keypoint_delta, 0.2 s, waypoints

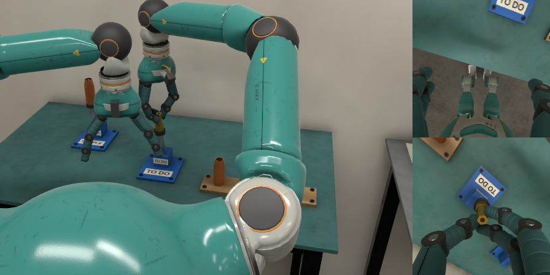R -107 507 984, -1 100 0, -85 -1 -52, 0, tips 0 -9 145, 12 12 147, -12 -1 143. L -168 511 819, 0 100 0, 100 0 5, 126, tips 0 75 145, 12 -74 147, -12 -74 147. Base. Camera 1502, 1 50 87, 100 -1 0

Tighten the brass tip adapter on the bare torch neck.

R502499500503500489497500509t500515492i500486494m500498499 L500499500500501499500501499 B500500500
